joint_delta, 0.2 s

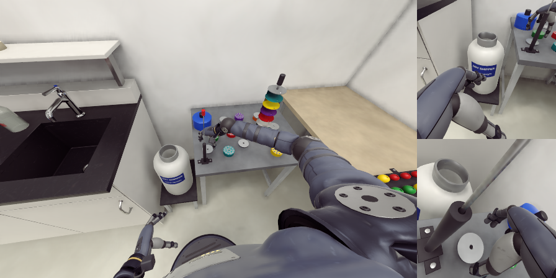R joints 47 43 -65 82 58 -42 4, 608 -208 506, 2 1 -100, 85 52 2, 80, tips 15 -1 124, 23 94 125, 6 95 125, -10 40 66, -22 39 60. L joints -44 25 -21 134 -1 -33 59, 262 81 509, 11 -63 -77, -98 -18 0, 96, tips 15 12 123, 21 -106 124, 4 -106 125, -13 -107 122, -28 -104 102. Torso joints 727. Base. Head -21 49. Camera 123 -28 1135, 61 -24 -75, -36 -93 0

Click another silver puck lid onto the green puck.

R502499499497508498492501t500500500i500500500m500500500r500500500l500500500 B500500500
